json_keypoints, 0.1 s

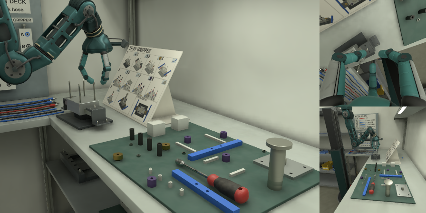R 394 -70 176, 1 0 -100, -94 -35 -1, 35, tips 0 -27 150, 22 13 150, -22 13 150. Base. Camera -260 -924 361, 72 64 -26, 66 -75 0
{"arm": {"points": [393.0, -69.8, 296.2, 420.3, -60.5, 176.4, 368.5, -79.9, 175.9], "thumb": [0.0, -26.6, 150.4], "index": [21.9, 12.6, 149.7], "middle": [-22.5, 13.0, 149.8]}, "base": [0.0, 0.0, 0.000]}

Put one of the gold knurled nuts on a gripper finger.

{"arm": {"points": [393.1, -124.2, 302.5, 412.3, -119.2, 182.6, 374.0, -129.2, 182.5], "thumb": [0.0, -15.0, 146.9], "index": [8.9, 4.7, 144.2], "middle": [-9.0, 5.1, 144.3]}, "base": [-0.1, 0.0, 0.000]}
